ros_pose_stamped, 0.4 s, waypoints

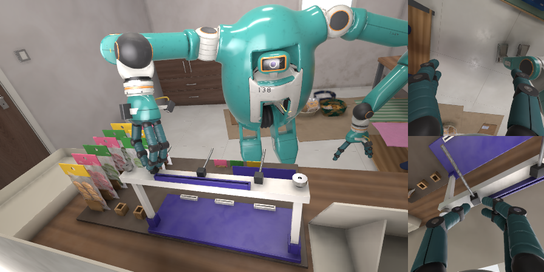R 544 -395 1032, 33 -9 -94, 61 78 15, 20, tips 0 -19 146, 12 18 146, -12 17 146. L 117 364 589, 0 0 -100, -1 -100 0, 126, tips 0 75 145, 12 -74 147, -12 -74 147. Base. Camera 909 -218 1298, -85 -10 -52, -1 98 -18
right_pose: {position: {x: 0.5437, y: -0.3950, z: 1.0318}, orientation: {x: 0.334, y: 0.926, z: 0.017, w: 0.174}}
right_gripper: {position: 0.0196}
right_thumb: {thumb_x: 0.0000, thumb_y: -0.0188, thumb_z: 0.1456}
right_index: {index_x: 0.0115, index_y: 0.0184, index_z: 0.1465}
right_middle: {middle_x: -0.0115, middle_y: 0.0174, middle_z: 0.1464}
left_pose: {position: {x: 0.1169, y: 0.3637, z: 0.5887}, orientation: {x: 1.000, y: -0.004, z: 0.000, w: 0.001}}
left_gripper: {position: 0.1261}
left_thumb: {thumb_x: 0.0000, thumb_y: 0.0751, thumb_z: 0.1454}
left_index: {index_x: 0.0115, index_y: -0.0741, index_z: 0.1465}
left_middle: {middle_x: -0.0115, middle_y: -0.0741, middle_z: 0.1465}
base: {forward: 0.0000, left: 0.0000, turn_left: 0.000}

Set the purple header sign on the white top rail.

right_pose: {position: {x: 0.5221, y: -0.3396, z: 1.0469}, orientation: {x: 0.421, y: 0.894, z: 0.017, w: 0.154}}
right_gripper: {position: 0.0105}
right_thumb: {thumb_x: 0.0000, thumb_y: -0.0148, thumb_z: 0.1441}
right_index: {index_x: 0.0115, index_y: 0.0151, index_z: 0.1462}
right_middle: {middle_x: -0.0115, middle_y: 0.0148, middle_z: 0.1459}
left_pose: {position: {x: 0.1166, y: 0.3637, z: 0.5886}, orientation: {x: 1.000, y: -0.004, z: -0.001, w: 0.001}}
